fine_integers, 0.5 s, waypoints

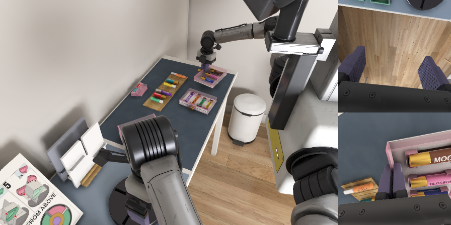R 324 -659 69, 0 0 -100, -89 46 0, 2. L 401 299 364, 2 0 -100, -32 -95 0, 94. Base. Camera 322 538 834, 13 -72 -68, -99 -16 -1
32450,-65873,6909,-16260,26859,-29,246,40105,29933,36419,-30990,5026,-272,9400,0,0,0

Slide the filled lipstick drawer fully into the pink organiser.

40266,-57621,7932,-14965,27652,20,0,40138,29904,36405,-30955,5127,-211,9400,36,-15,-2
